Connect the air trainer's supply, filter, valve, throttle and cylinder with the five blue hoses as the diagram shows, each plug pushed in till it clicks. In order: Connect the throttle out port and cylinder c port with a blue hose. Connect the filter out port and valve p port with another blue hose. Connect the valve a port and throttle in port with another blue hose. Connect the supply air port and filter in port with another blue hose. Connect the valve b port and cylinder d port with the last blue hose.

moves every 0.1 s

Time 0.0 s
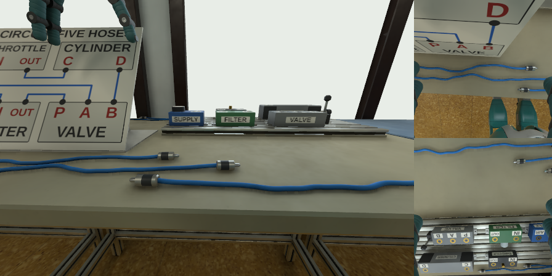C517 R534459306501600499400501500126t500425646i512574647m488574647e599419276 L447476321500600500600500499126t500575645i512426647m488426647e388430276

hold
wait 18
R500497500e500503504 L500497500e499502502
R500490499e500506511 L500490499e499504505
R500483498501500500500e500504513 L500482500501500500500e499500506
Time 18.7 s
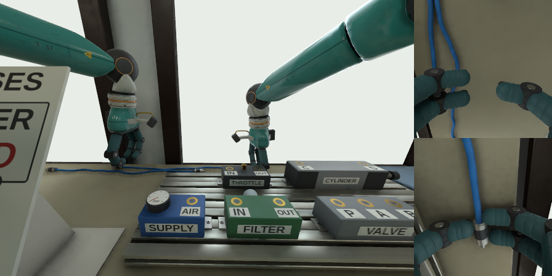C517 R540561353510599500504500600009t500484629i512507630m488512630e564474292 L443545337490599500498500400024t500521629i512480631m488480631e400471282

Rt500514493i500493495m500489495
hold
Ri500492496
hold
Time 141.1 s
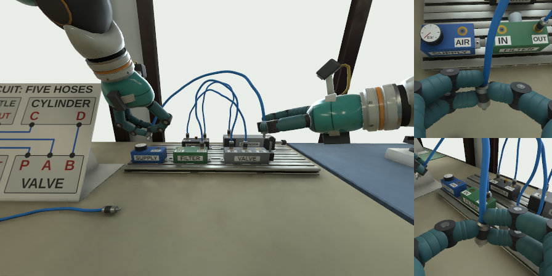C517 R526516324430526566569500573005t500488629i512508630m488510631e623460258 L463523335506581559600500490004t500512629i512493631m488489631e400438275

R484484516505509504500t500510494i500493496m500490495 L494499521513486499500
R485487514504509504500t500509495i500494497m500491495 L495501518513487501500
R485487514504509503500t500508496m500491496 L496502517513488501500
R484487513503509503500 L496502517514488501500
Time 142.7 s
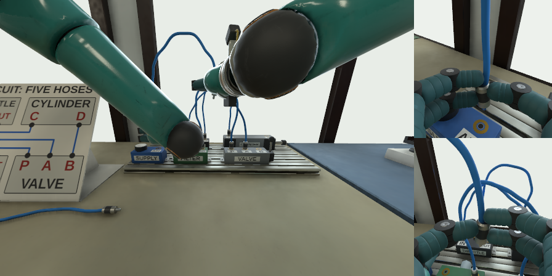C517 R502498344482507598598500518005t500487629i512509630m488510632e580461289 L455531362445511583583499556004t500512629i512493631m488489631e440470293

R497502500500508500500 L500509500503499503500
R499501500500504500500 L500505500
hold
hold
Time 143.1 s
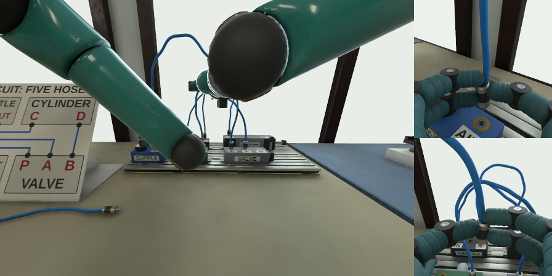C517 R502498345490507599599500510005t500487629i512509630m488510632e575462290 L455533363444507582582500557004t500512629i512493631m488489631e442474293

hold
L502504498497500502500
L503507496495500504500
L503507496494500504500
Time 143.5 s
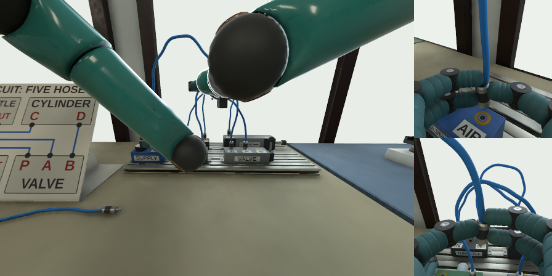C517 R502498345490507599599500510005t500487629i512509630m488510632e575463290 L456535362443509582582504556004t500512629i512493631m488489631e443474293

L502505498494500504500
L500504501
L498505503499500501500
L498506503
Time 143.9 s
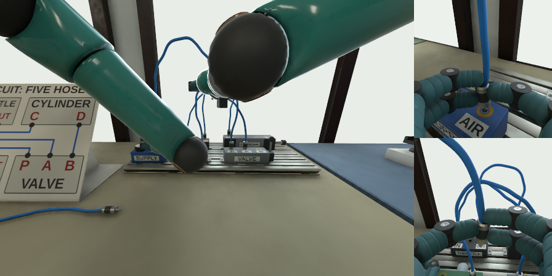C517 R502498345490507599599500510005t500487629i512509630m488510632e575462290 L456537362443511581582511556004t500512629i512493631m488489631e444475293

L498505503
L499504502
L499504500
L499504500
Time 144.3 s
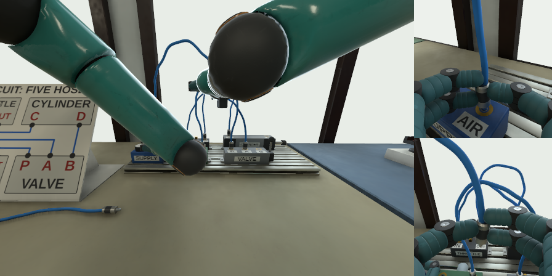C517 R502498345490507599599500510005t500487629i512509630m488510632e575463290 L456538363443510581582511556004t500512629i512493631m488489631e444476293

L499504500
hold
hold
hold
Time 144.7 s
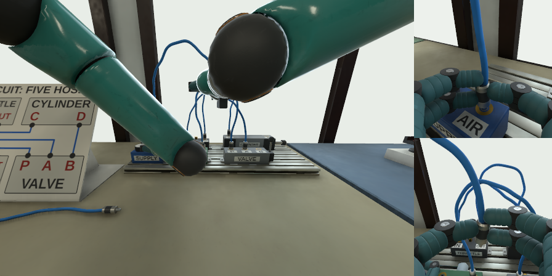C517 R502498345490507599599500510005t500487629i512509630m488510632e575463290 L456538363443510581582511556004t500512629i512493631m488489631e444477293

hold
L499506500
L499508500
L499510500
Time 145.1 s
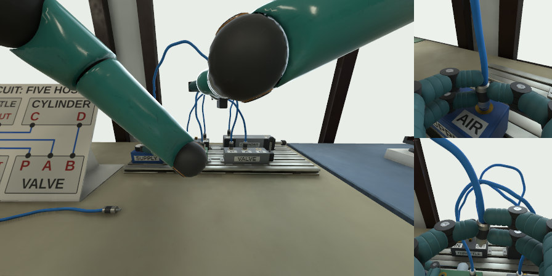C517 R502498345490507599599500510005t500487629i512509630m488510632e575463290 L456539363443510581582510556004t500512628i512492631m488489631e444477293

L499510500
L500510499
L500511499
R499500501 L499512500
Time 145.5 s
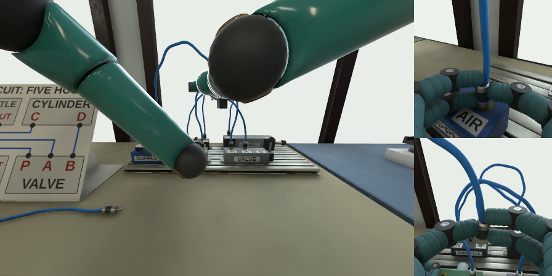C517 R502498345490507599599500510005t500487629i512508630m488510632e575463290 L456540363443510581582510556004t500512629i512492631m488489630e444478293

hold
L499509499
L499510499
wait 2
L499502500
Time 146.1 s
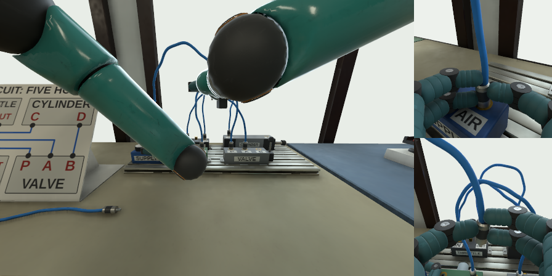C517 R502498344490507599599500510005t500487629i512508630m488510632e575463290 L456540363443510581582510556004t500512628i512492631m488489630e445479293

L499503500
L499502500
L499501499
L499500499
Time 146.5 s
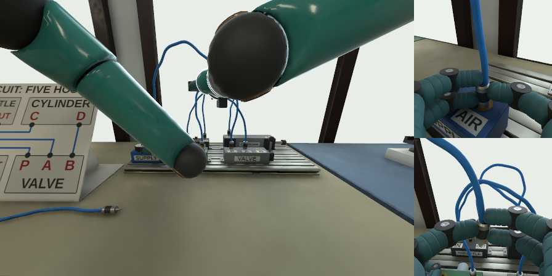C517 R502498344490507599599500510005t500487629i512509630m488510632e575462290 L456540363443511582582511556005t500512629i512492631m488489630e444478293

hold
Lt500489494i500510494
hold
L499501500
Lt500494496i500505496m500506497
Lt500502499i500495498m500497499
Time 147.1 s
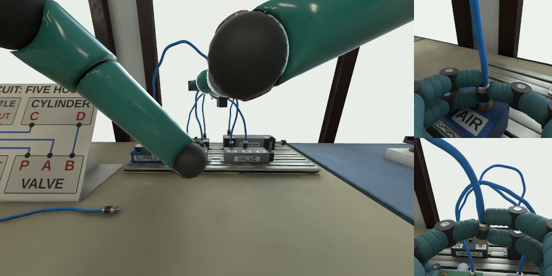C517 R502498344490507599599500510005t500487629i512509630m488510632e575462290 L456540362443511581582511556005t500512629i512492631m488489630e444478293

Lt500508502i500489499m500492500
Lt500509502i500489499m500491500
Lt500509502i500491500m500492501
Lt500504500i500496500m500496500
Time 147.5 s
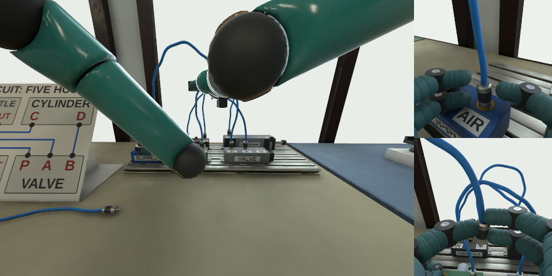C517 R502498344490507599599500510005t500487629i512509630m488510632e575462290 L455540362443511581582511556024t500522630i512480630m488480631e444478293

Lt500501499m500499500
Lt500499499
hold
L501499498
R500501501 L506493490499502499500
R500502502499501500500 L510485481497504498500
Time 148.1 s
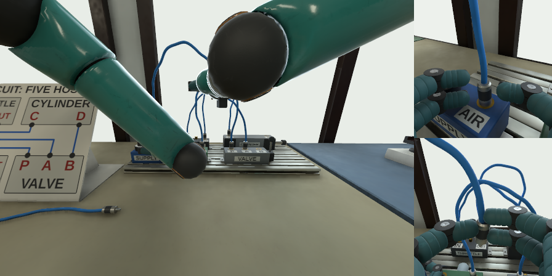C517 R502498345490507599599500510005t500487629i512509630m488510632e575462290 L457539360444512582583511555025t500521629i512480630m488480630e444476293

R499505504498501500500 L506476475494506495500
R498509506497501500500 L498471473490507493500
R496512507497501500500 L488472478487506491500
R493514507498501500500 L481475484486504490500
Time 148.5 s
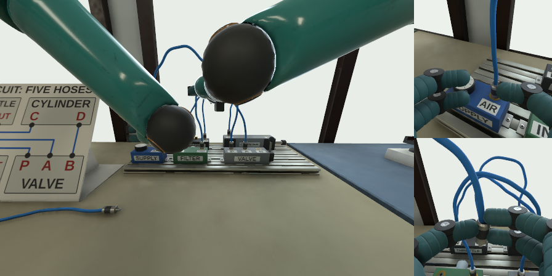C517 R501501347491510599600500509005t500487629i512509630m488510632e573464291 L457529351453525584588509546025t500521629i512480630m488480630e431458292

R488516506500501500500 L478476486486501490500
R481518504502500500500 L479476485485499490500
R472522506503499500500 L483474481486498490500
R466526510503498500500 L487472479487498490500
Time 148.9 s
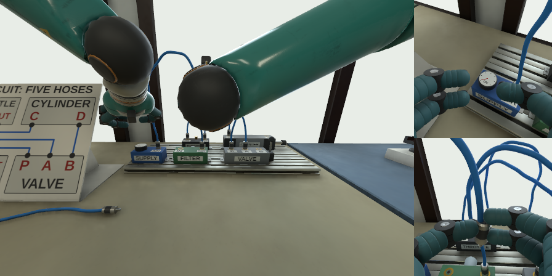C517 R492510350492508599600500508005t500487629i512509630m488510632e564471292 L448518342460552575590504544025t500521629i512480630m488480630e412443283

R465529516 L490472480488500491500e471473474
R468531521t500510494m500490494 L493473483490502493500
R475531521499500500500t500511493i500492495m500489494 L495478487492503495500
R482531518t500512493i500491495 L495485492494503496500
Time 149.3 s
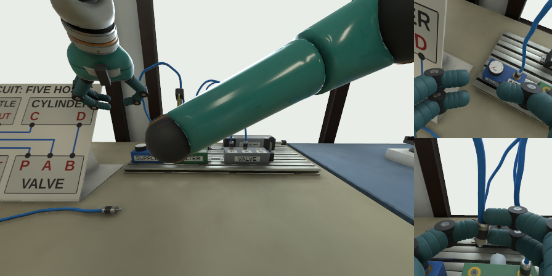C517 R478523358491507599600500509005t500488629i512509630m488510631e549483291 L445507334469567567591501542025t500521629i512480630m488480630e400434272

R490526514 L497492496496501498500
R496520509 L499497498498499499500
R499511504t500510494i500492496
Rt500508495i500494497m500491495
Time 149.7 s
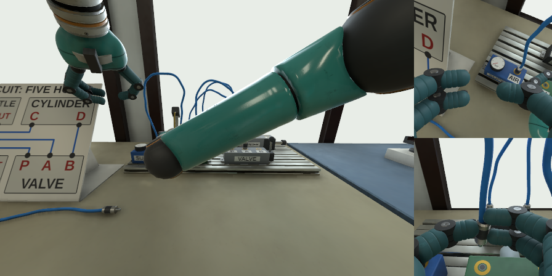C517 R475532362491507599600500509005t500488629i512508630m488510631e543489289 L444504333471570565591500541025t500521629i512480630m488480630e397432269

hold
R500501500
hold
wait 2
L501501500
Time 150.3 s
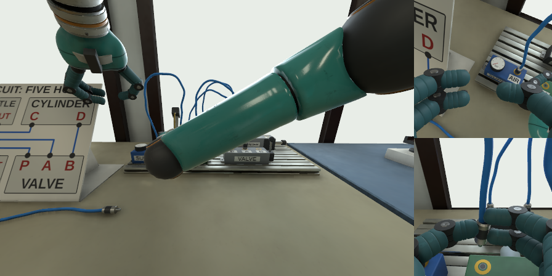C517 R475532362491508599600500509005t500488629i512509631m488510631e543490289 L444504333470570565591500542025t500521629i512480630m488480630e398433269

hold
L500500500
hold
hold
R499506497499500495500
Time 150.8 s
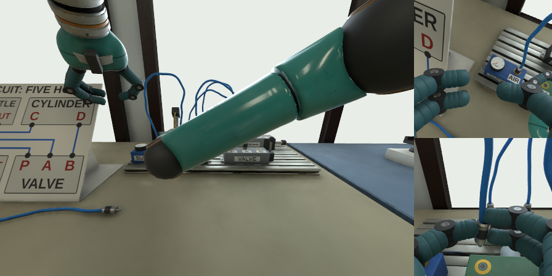C517 R475532362491508599600499509005t500488629i512509631m488510631e543490289 L444505333470570565591500542025t500521629i512480630m488480630e398433270

R498512494496500491500
R498512495495500489500
R499508498496500490500
R499506501497501494500
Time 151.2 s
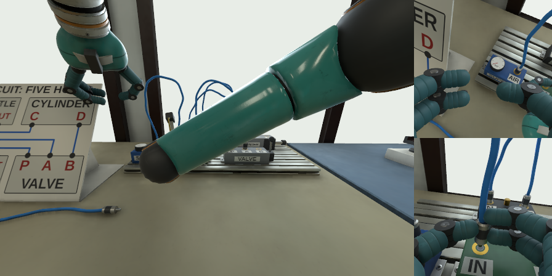C517 R475537360492515599598485510005t500488629i512509631m488510631e542489289 L444504333470570565591500542025t500521629i512480630m488480630e398433270

R500505503
R500505503500500499500
R499505503
R499505502
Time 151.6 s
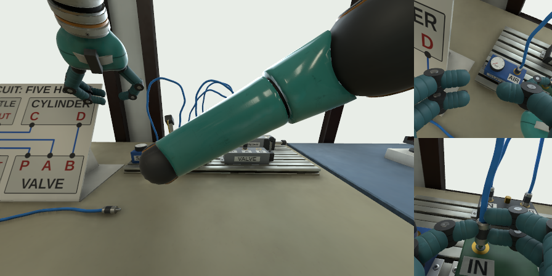C517 R474539362493515599598484509005t500488629i512509631m488511631e540490288 L444504333470570565591500542025t500521629i512480630m488480630e398433270

R500506500t500509495i500493496
Rt500510494i500492495m500490495
Rt500511493i500491494m500489494
Rt500512493m500488494
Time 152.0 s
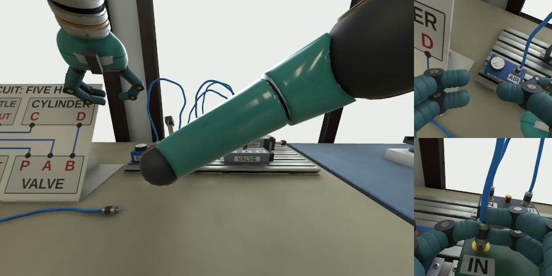C517 R474539362493515599598484509005t500488629i512509631m488511631e540491288 L444505333470570565591500542025t500521629i512480630m488480630e398433270

hold
hold
R500506500
R500508500
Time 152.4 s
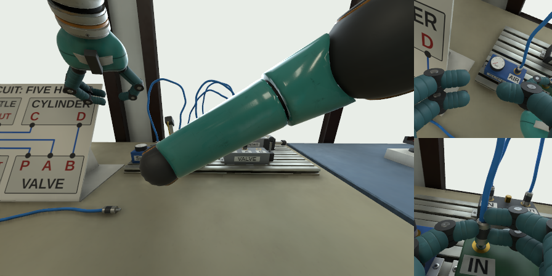C517 R474539362493515599598484509005t500488629i512509631m488511631e540491288 L444505333470570565591500542025t500521629i512480630m488480630e398433270

R500510500
R500510500
R500511500
hold
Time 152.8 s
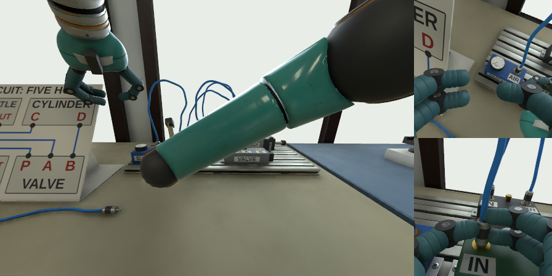C517 R474540362493514599598484509005t500488629i512509631m488511631e539492288 L444505333470570565591500542025t500521629i512480630m488480630e398433270

R500512499
hold
hold
R500509500
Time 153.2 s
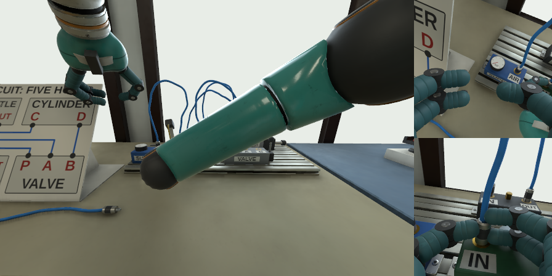C517 R474541362493515599598484509005t500488629i512509631m488511631e539492288 L444505333470570565591500542025t500521629i512480630m488480630e398433270

hold
hold
R500502501
hold
R500502501
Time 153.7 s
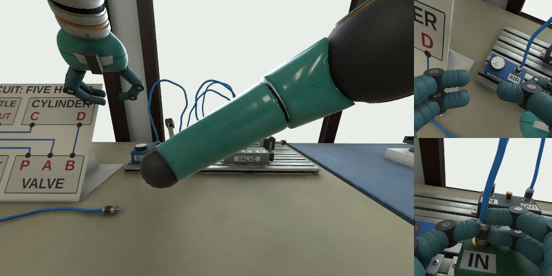C517 R474541361493515599598484510005t500488629i512509630m488511631e540492288 L444505333470570565591500542025t500521629i512480630m488480630e398433270

R500501500
R500500501
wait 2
Rt500510494i500492496m500490495
Rt500502497i500500498m500498497
Rt500494500i500508500m500506499
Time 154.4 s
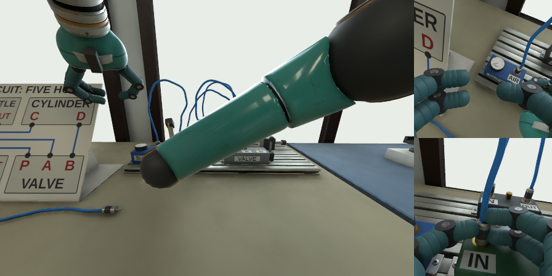C517 R475541361493515599598484510006t500488629i512510630m488511631e540492288 L444504333471570565591500542025t500521629i512480630m488480630e398432270

Rt500491500i500510500m500509499
R500501500t500491501i500510501m500510500
Rm500506500
Rt500498500i500503500
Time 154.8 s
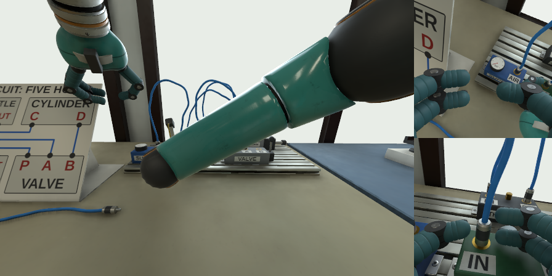C517 R475541362493515599598484510023t500479629i512519631m488519630e540492288 L444504333471570565591500542025t500521629i512480630m488480630e398433270

hold
R500499494500498500500t500501500i500499500 L499501500498501499500
R501496483499493500500 L498502500496503498500
R504494478499488500500 L497502498493506498500
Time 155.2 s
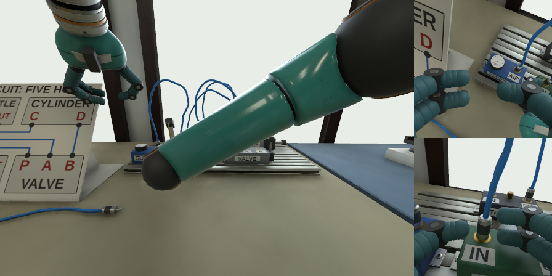C517 R474540359490516598598484512025t500479629i512520631m488520630e543490289 L444505333472572564591500540025t500521629i512480630m488480630e396433268

R506495478499485501500 L496503497490508497500
R508498481498482501500 L495503496489508496500
R509500485497481500500 L494504495489509496500
R509501489497481499500 L494505495489510497500
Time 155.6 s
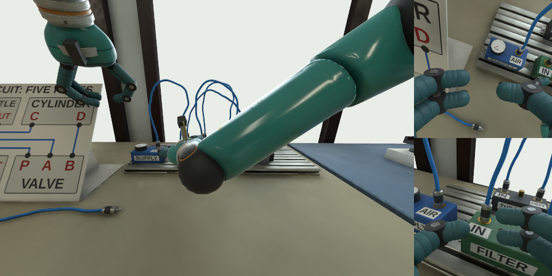C517 R477539350467518593592485536024t500479629i512520631m488520630e558482292 L442506331483582555595500530025t500521629i512480630m488480630e390434263

R509502491496481499500 L493506494488510497500
R511503492495482498500 L493506493488511498500
R511503493495482498500 L492507493488512498500
R512503493495482497500 L491508492488512499500
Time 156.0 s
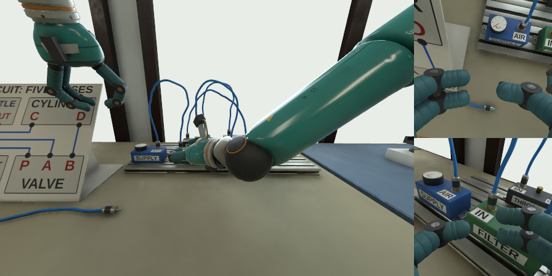C517 R481539345441525576576487563024t500479629i512520631m488521630e572476291 L439509328495592540599500511025t500521629i512480630m488480630e385436260

R513504493494483496500 L490508491488513499500
R513503493492484494500 L489509490489514500500
R514503493492485493500 L488511489490516501500e494503495
R515503492492486492500 L486513487491516501500
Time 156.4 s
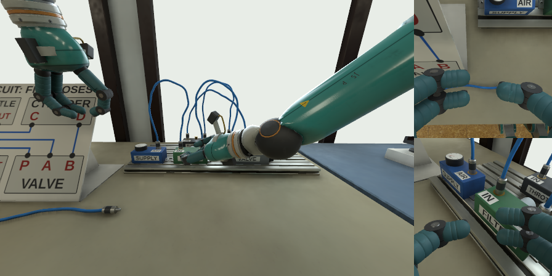C517 R487541341427537557557489581024t500479629i512520631m488521630e583471288 L434513323502597524599500490025t500521629i512480630m488480630e381438257

R515504491491488490500 L485513486491517502500
R514502490491490488500 L484514486492517502500
R513500489491491487500 L483513486494518502500
R512501488491492487500 L482514485495518502500
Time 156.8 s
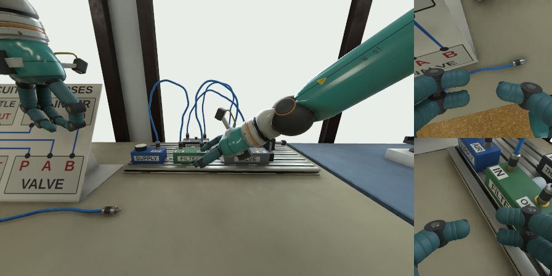C517 R493542336427556539542492591024t500479629i512520631m488521630e587462286 L428519316505599512593500464025t500521629i512480630m488480630e378442254

R512500487491494486500 L482514485495518502500
R511500486492494485500 L481513485496518503500
R509499485493494484500 L479513485497518503500
R507499483492494484500 L478513485497518503500
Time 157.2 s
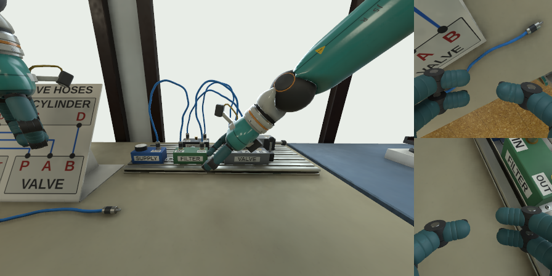C517 R498543330436573526532495595024t500479629i512520631m488521630e580448285 L420525310503600505582500443025t500521629i512480630m488480630e373445249

R505498482493494484500 L478512485497518503500
R504499481494493483500 L478511485497518503500
R503499480494492483500 L477510486497518503500
R501498479495492483500 L475510487498518503500
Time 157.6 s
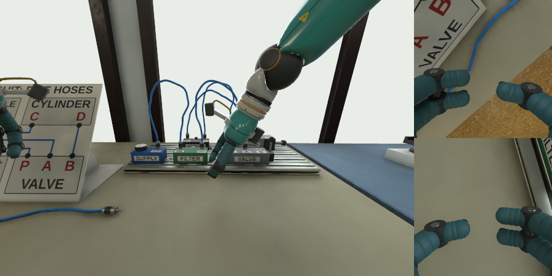C517 R502543320457590511520498598024t500479629i512520631m488521630e568436284 L409530302499600500560500420025t500521629i512480630m488480630e370447244

R500498478496492483500 L475509487498518503500
R499499476497492484500e462480491 L475508487498517503500
R498499475497492484500 L475508487498517503500
R497499475497492483500 L474508487499518504500
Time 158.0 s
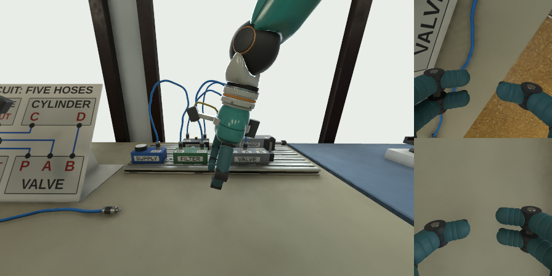C517 R503543310480598502507499600024t500479629i512520631m488521630e552427280 L398534296495600498537500407025t500521629i512480630m488480630e366449237

R497501475498492483500 L474507488499518504500
R497502478499493485500 L477506490499517503500
R498503481500496487500e471497491 L482504492500516502500
R500505486500499490500e480501495 L487503494500513501500
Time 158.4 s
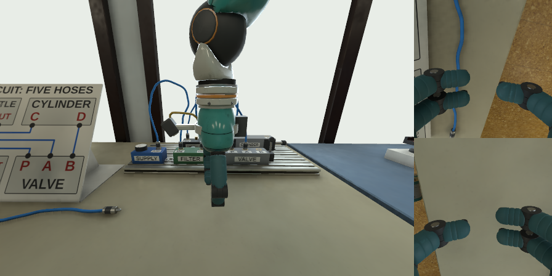C517 R503543301501600500497500600024t500479629i512520631m488521630e537424275 L388537292490600498514500401025t500521629i512480630m488480630e364450229

R501505491500500493500e488502497 L492502496500510501500
R501503496500501496500e495501499 L496500499500506500500
L498500500
hold
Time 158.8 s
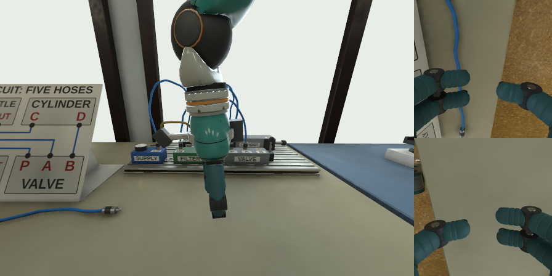C517 R503545298510599500498500600024t500479629i512520631m488521630e533425274 L385537291490599500501500400025t500521629i512480630m488480630e363450227

hold
hold
B500501500
B501505500
L500500500 B502510500
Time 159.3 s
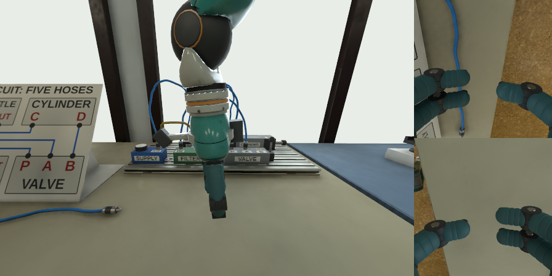C517 R503545298510599500498500600024t500479629i512520631m488521630e533425274 L385537290489599500501500400025t500521629i512480630m488480630e363450227

B502515500
B503519500
B504524500
B504527500
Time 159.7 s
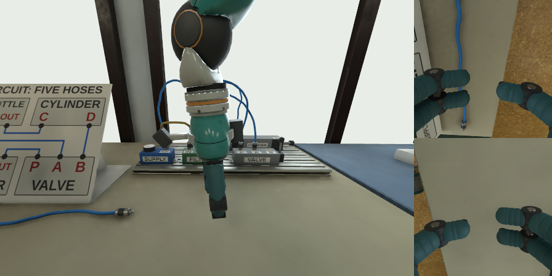C517 R503545298510599500498500600024t500479629i512520631m488521630e533425274 L385537290489599500501500400025t500521629i512480630m488480630e363450227

B505530500
B505533500
B506535500
R499500500 B506536500
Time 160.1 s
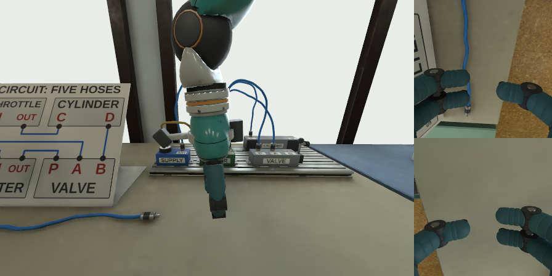C517 R503545298510599500498500600024t500479629i512520631m488521630e533425274 L385537290490599500501500400025t500521629i512480630m488480630e363450227

B506536500
B505535500
B505534500
B505532500
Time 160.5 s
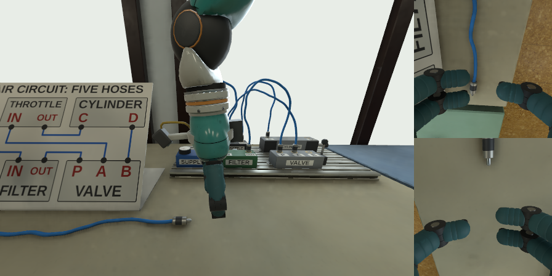C517 R503545298510599500498500600024t500479629i512520631m488521630e533425274 L385537290490599500501500400025t500521629i512480630m488480630e364450227

B505530500
B505527500
B504523500
B503519500
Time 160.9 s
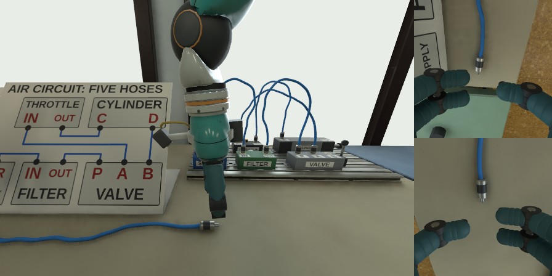C517 R503545298511599500498500600024t500479629i512520631m488521630e534425274 L385537290490599500501500400025t500521629i512480630m488480630e364450227

B502515500
B501510500
hold
hold
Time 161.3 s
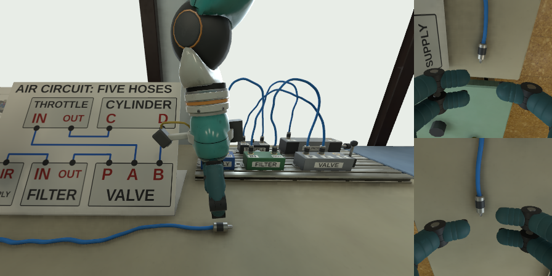C517 R503545298511599500498500600024t500479629i512520631m488521630e534425274 L385537290490599500501500400025t500521629i512480630m488480630e364450227

hold
hold
hold
R499507499500499500500 L501511501500503500500
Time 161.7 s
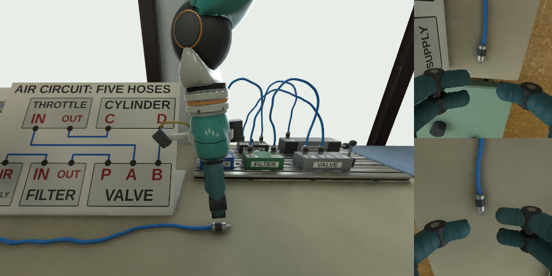C517 R503545298510599500498500600024t500479629i512520631m488521630e533425274 L385537290490599500501500400025t500521629i512480630m488480630e364450227

R500515499 L503522501500505500500
R500522499500498500500 L503531502500506500500
R500524499 L502536502500506500500
R500524499500499500500 L502535502500505500500
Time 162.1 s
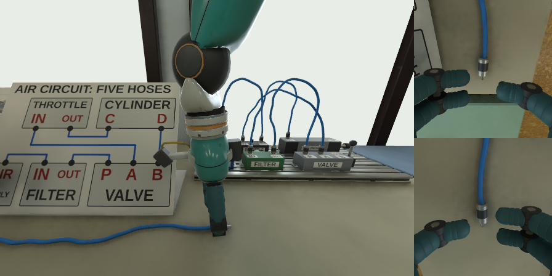C517 R503553297511599500495500600024t500479629i512520631m488521630e530431277 L386550291489599500492499400025t500521629i512480630m488480630e364452233

R500521499 L501531501
R500517499 L501524500501501500500
R500512500 L500517500
R499506500 L500509500
